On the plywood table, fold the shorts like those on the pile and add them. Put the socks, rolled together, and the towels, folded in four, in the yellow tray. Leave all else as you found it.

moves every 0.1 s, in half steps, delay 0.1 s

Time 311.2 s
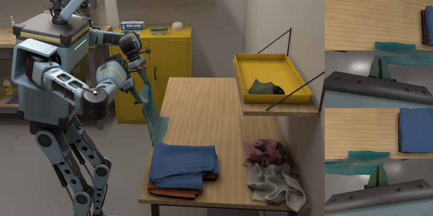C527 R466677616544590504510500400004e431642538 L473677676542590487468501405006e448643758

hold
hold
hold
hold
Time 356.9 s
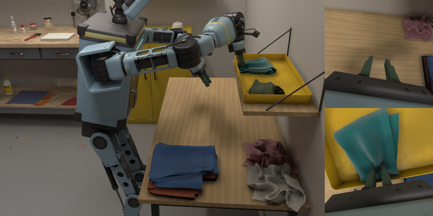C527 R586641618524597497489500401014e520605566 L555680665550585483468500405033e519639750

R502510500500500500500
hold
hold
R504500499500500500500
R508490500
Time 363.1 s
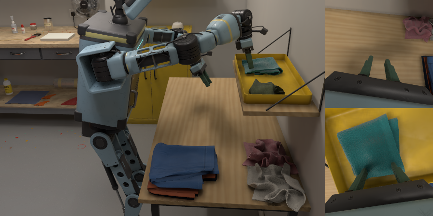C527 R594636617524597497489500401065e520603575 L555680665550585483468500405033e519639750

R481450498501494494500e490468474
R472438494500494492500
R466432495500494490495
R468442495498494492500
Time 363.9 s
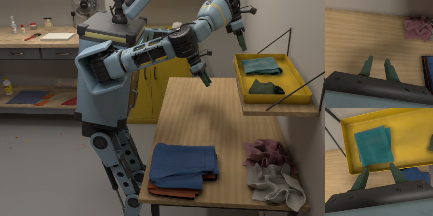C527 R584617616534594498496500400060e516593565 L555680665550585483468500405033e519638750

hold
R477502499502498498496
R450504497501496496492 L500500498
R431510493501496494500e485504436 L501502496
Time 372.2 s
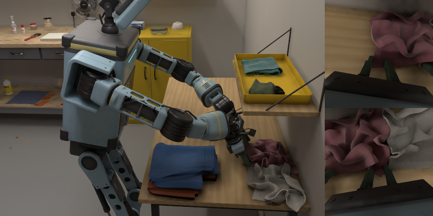C527 R586730559548588497494500400029e506653512 L595730599554582482469500405033e520660665

L504508501500500500497
R502506498500502500500
hold
hold
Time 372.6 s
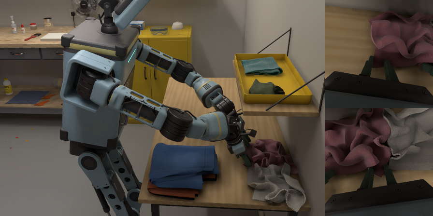C527 R586730559549587497494500400029e506653513 L595730598555582481468499405031e520660665

hold
hold
R502506498500500500497 L502506502502500500497
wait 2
L500506502500500502497
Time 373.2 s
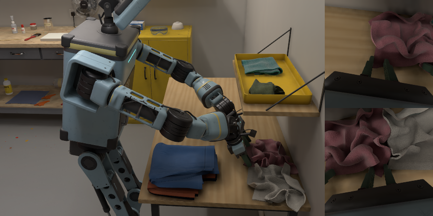C527 R586730559549587497494500400026e506653513 L596730598555582482468500405028e520660665

hold
hold
R500506498498500502496 L500508502500500500497
hold
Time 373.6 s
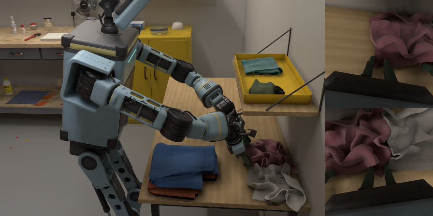C527 R586730559549587497494500400026e506653513 L596730598555581481468500405023e520660665

hold
R500506498500500500500
hold
hold
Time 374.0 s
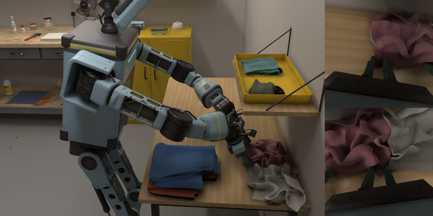C527 R586730559549587497494500400023e506653513 L596730598555581481468500405023e520660665

hold
hold
R502508498500500502496 L500508502502498502496
hold
R500508498498500500497 L500508502500500502497
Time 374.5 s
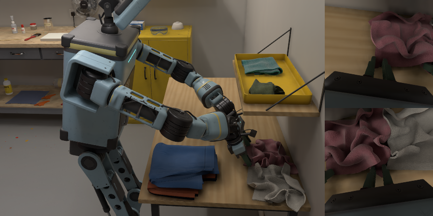C527 R586730559548587498494501400019e506653513 L596730598555582482469500405019e520660664

hold
hold
hold
R500508498500500502497 L500508502502500502497
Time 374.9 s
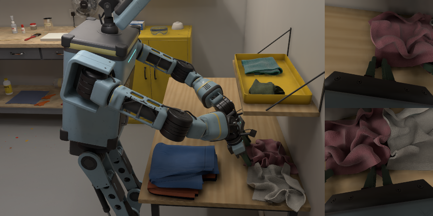C527 R586730559549587497494500400016e506653513 L596730598555582481468499405017e520660665

hold
hold
hold
R500508498500500500493 L500508502500500500493
R500508498500500500493 L500508502500500500493
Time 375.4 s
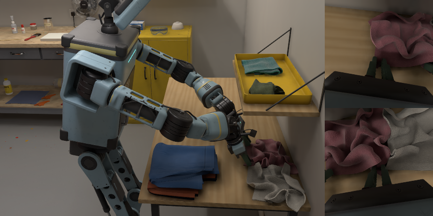C527 R586730559549587497494500400008e506653513 L596730598555582482468500405008e520660664

hold
hold
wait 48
R498498500 L497500505
R496488501e505486495 L494490508e505488513
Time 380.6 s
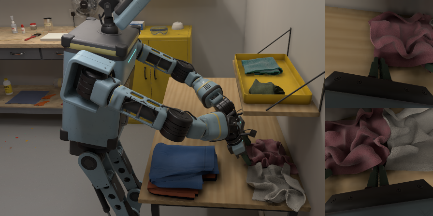C527 R586730559549587497494500400005e506653512 L595730598555582481468500405006e520660665

R494476501 L490476509
R490466502500498500495 L485464507
R482466504500494498500 L476466512500498502500
R478462503499492496500 L473464514
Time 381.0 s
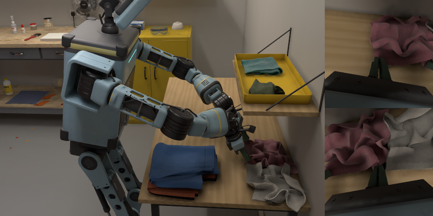C527 R584724559549587498496500400003e506649508 L592723600555582482469500405006e521657671

R470460505501490496500 L464462521
R464458504501490496500 L456460524500500502500
R458456503499490494500 L451456528
R456452504499490494500e489472459 L449454530500498502500e495478552
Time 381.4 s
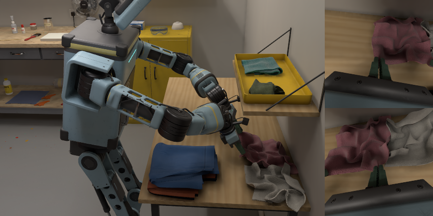C527 R577714560553585502503500400003e504645499 L583714605554582482469500405006e520654682

R458452503501490496500 L453452529
R464448502501490496500 L459450526501498504500
R466446504500488498500 L464446523
R470442503498486502500 L468442522
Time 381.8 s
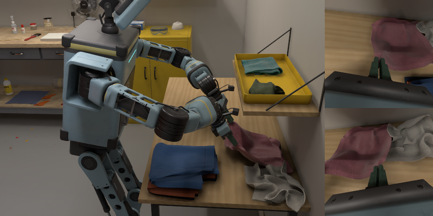C527 R568702561556583506511500401003e501639491 L574702611553583483470500404006e519649692

R470436503499486504500e492458473 L470436523500500502500
R469434501498486502500e492454473 L473434525501498504500
R471432500500486502500e490456476 L476430522503498503500e501460524
R475430499501486504500 L478430519e502458520
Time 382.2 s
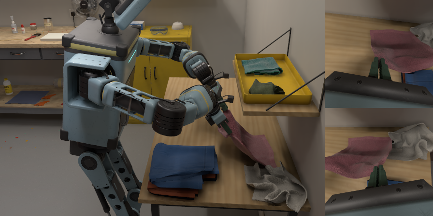C527 R562688561553584512521500402003e499630486 L568688616552584484471500404006e518642698

R480426501499486504500 L481428517501498504500
R482430502498486502500 L485430514
R484428504498492502500 L488428511501500504500
R488422503499496504500 L490424509501500504500
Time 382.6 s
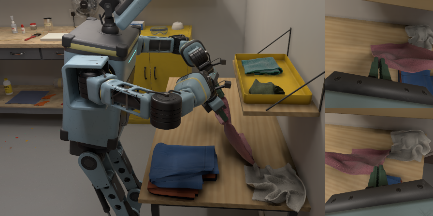C527 R557672561550585516530500405003e497621482 L564672619550585485472500404006e519634701

R490418502499500506500 L490418509501500506500
R490418502499500504500e499450504 L490416509503500505500e506450499
R491420504499500504500e499450506 L491420506503500503500e505450495
R493428504499500504500e500458508 L493428504501500504500
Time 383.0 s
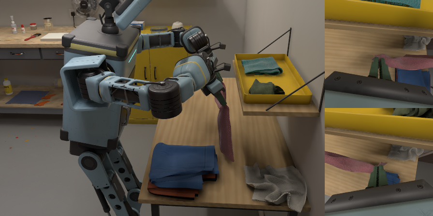C527 R555654562547587515530500405003e497611483 L562653621548587486472500404006e520624701

R494444501497500505500 L495446503501500506500
R496458501499500504500 L498460502
R498478500 L498478500501500504500
L500492500500500502500
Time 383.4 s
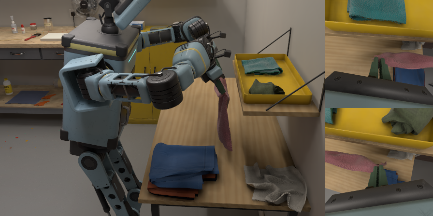C527 R554644562545588514530500405003e497606484 L561644621545588486472500404006e520619700

hold
hold
hold
hold
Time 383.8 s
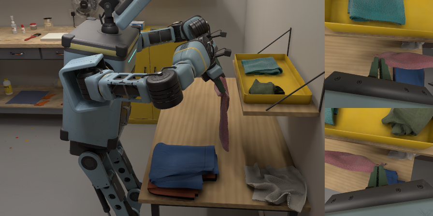C527 R554644562545588514530500405003e497606484 L561644621545588487472500404006e521619700

hold
hold
hold
hold
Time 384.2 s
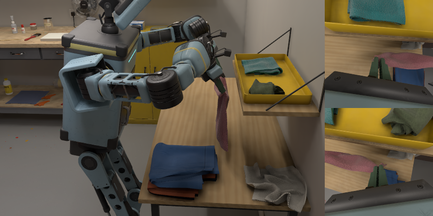C527 R554644562545588514530500405003e497606484 L561644621545588487472500404006e521619700

hold
hold
hold
hold
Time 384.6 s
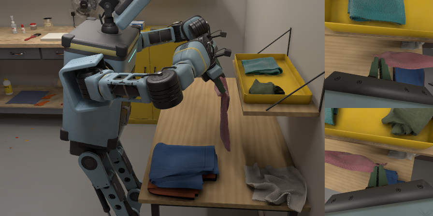C527 R554644562545588514530500405003e497606484 L561644621545588487472500404006e521619700

hold
hold
hold
hold
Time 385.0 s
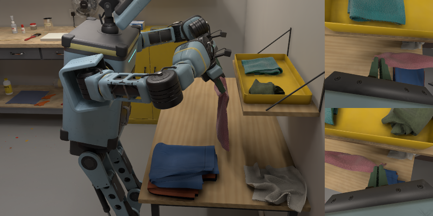C527 R554644562545588514530500405003e497606484 L561644621545588487472500404006e521619700

hold
hold
hold
hold
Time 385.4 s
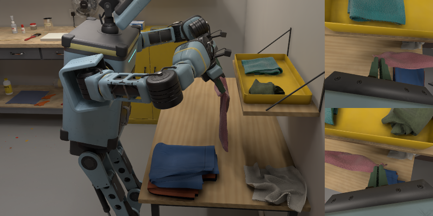C527 R554644562545588514530500405003e497606484 L561644621545588487472500404006e521619700

hold
hold
hold
hold
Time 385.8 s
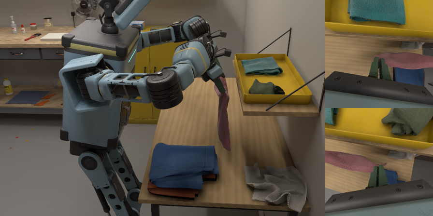C527 R554644562545588514530500405003e497606484 L561644621545588487472500404006e521619700

hold
hold
hold
hold
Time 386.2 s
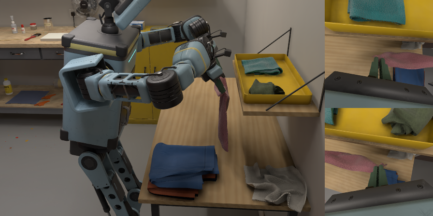C527 R554644562545588514530500405003e497606484 L561644621545588487472500404006e521619700

hold
hold
hold
hold
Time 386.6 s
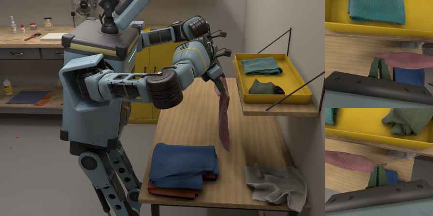C527 R554644562545588514530500405003e497606484 L561644621545588487472500404006e521619700

hold
hold
hold
hold
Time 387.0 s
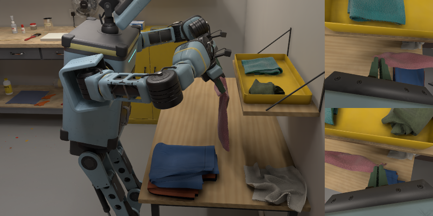C527 R554644562545588514530500405003e497606484 L561644621545588487472500404006e521619700

hold
hold
hold
hold
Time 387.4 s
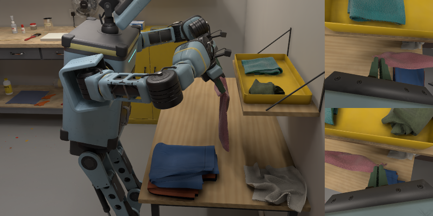C527 R554644562545588514530500405003e497606484 L561644621545588487472500404006e521619700

hold
hold
hold
hold
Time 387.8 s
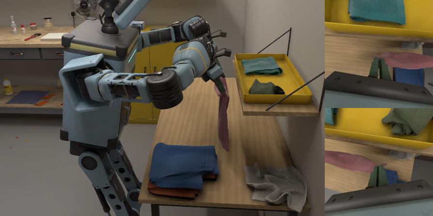C527 R554644562545588514530500405003e497606484 L561644621545588487472500404006e521619700

hold
hold
R476494503497500505500 L474494504501500504500
R450488505496500511500 L448486508502500510500
R430480506496500511500 L428480510505500511500
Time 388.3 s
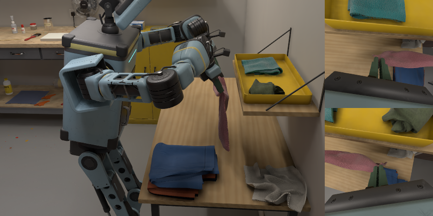C527 R549643563542590513530500405003e497605484 L556643622542590487472500404006e520618700

R421478506496500511500 L422480510505500513500e497476505
R430482506495500513500 L430482508505500513500e494466508
R444486505495500513500 L445486509503500512500e492464508
R470492505 L470492505502500508500e495476505
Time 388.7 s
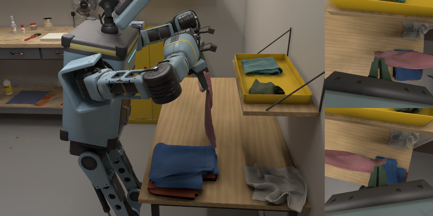C527 R534639564534593510530500405003e496600484 L541639624534593490472500404006e519612702

R490500502
hold
hold
hold
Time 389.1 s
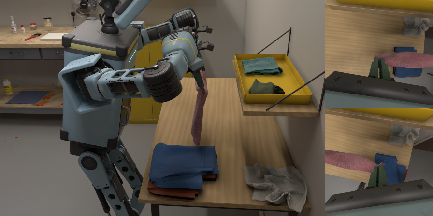C527 R533639564533594510530500405003e496600485 L540639624533594491472500404006e519611702

hold
hold
L500500500 B495503500
B487508500
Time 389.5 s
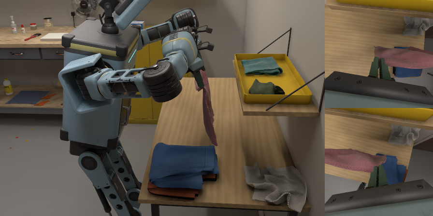C527 R533639564533594510530500405003e495600485 L540639624532594491472500404006e518611702

B477515500
B468520499
B461525499
B455529499
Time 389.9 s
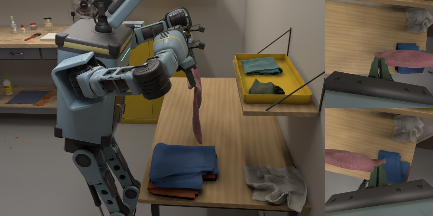C527 R521639573533594510530500405003e483600494 L528639634533594490472500404006e507611712

B450532499
B445534499
B444535499
B444536499
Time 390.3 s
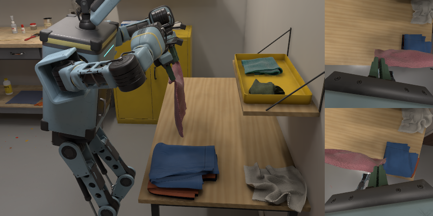C527 R499639590533594510529500404003e462600511 L506639651533594490471500404006e486611728

B446535499
B448533499
B452530499
B459526499
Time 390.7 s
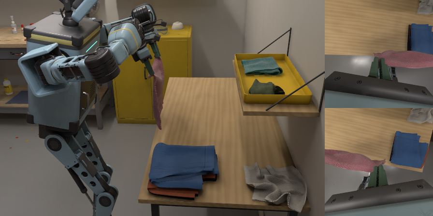C527 R478639607533594510529500404003e440600528 L485639667533594490471500404006e465611745

B466522500
B474516500
R505502497500498502500 B483511500
B492505500
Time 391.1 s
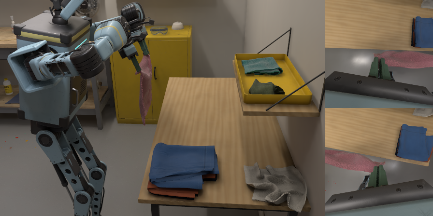C527 R467639616533594510530499404003e429600537 L474639677533594490471500404006e454611754

hold
hold
hold
hold
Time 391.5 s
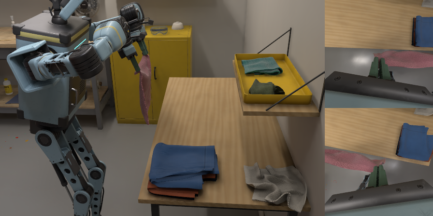C527 R468639616532594510530500405003e429600537 L475639676532594490471500404006e454611754

hold
hold
hold
hold
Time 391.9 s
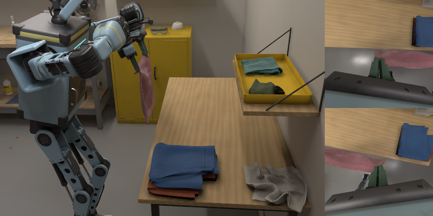C527 R467639616532594510530500405003e429600537 L474639676533594490471500404006e454611754

hold
hold
hold
hold
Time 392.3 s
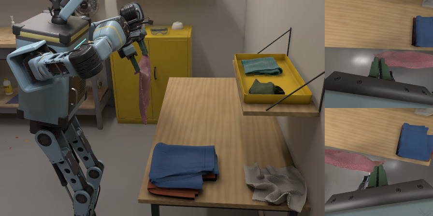C527 R467639616532594510530500405003e429600537 L474639676533594490471500404006e454611754

hold
hold
hold
hold
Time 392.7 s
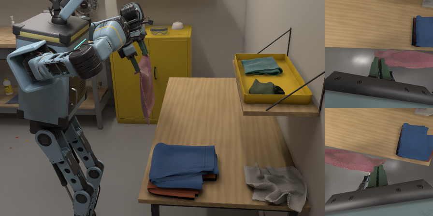C527 R467639616532594510530500405003e429600537 L474639676533594490471500404006e454611754

hold
hold
hold
hold
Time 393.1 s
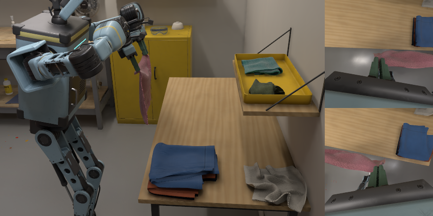C527 R467639616532594510530500405003e429600537 L474639676533594490471500404006e454611754

hold
hold
hold
hold
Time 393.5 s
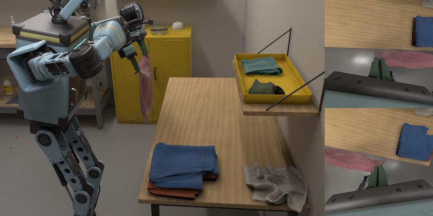C527 R467639616532594510530500405003e429600537 L474639676533594490471500404006e454611754

hold
hold
hold
hold
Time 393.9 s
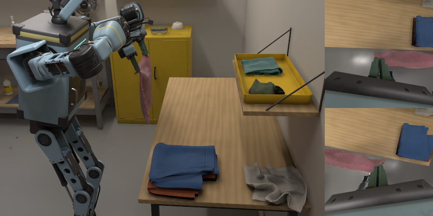C527 R467639616532594510530500405003e429600537 L474639676533594490471500404006e454611754

hold
hold
hold
hold
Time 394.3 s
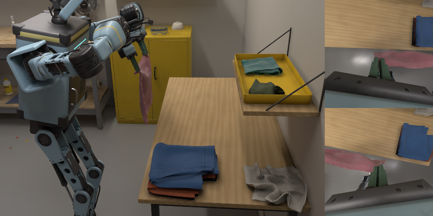C527 R467639616532594510530500405003e429600537 L474639676533594490471500404006e454611754

hold
hold
hold
hold
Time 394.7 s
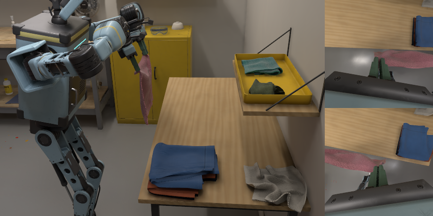C527 R467639616532594510530500405003e429600537 L474639676533594490471500404006e454611754

hold
hold
hold
hold
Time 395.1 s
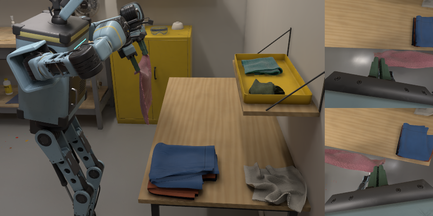C527 R467639616532594510530500405003e429600537 L474639676533594490471500404006e454611754

hold
hold
hold
hold
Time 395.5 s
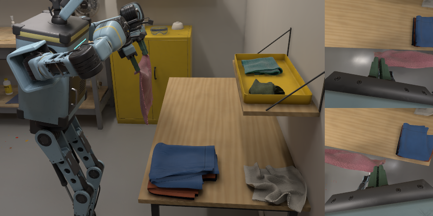C527 R467639616532594510530500405003e429600537 L474639676533594490471500404006e454611754

hold
hold
hold
hold
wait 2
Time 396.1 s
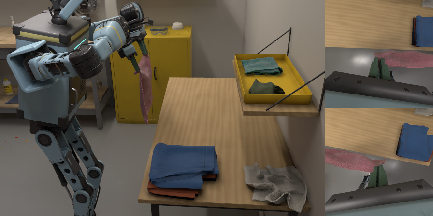C527 R467639616532594510530500405003e429600537 L474639676533594490471500404006e454611754

hold
hold
R474526502499500504500 L474524502501500504500
R448552504498500509500 L446552504502500510500
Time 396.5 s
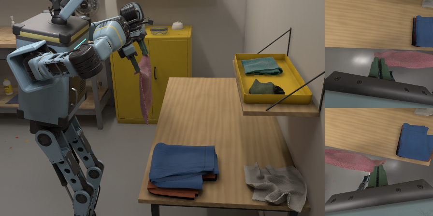C527 R465641616531594510530500405003e429601537 L472641676532594490471500404006e454612755

R440570506496500511500 L437570504503498512500
R448578504496498511500 L446576504502498510500
R466586502498498509500 L464586504504500507500
R482588500497500507500e508540500 L482588502501500506500
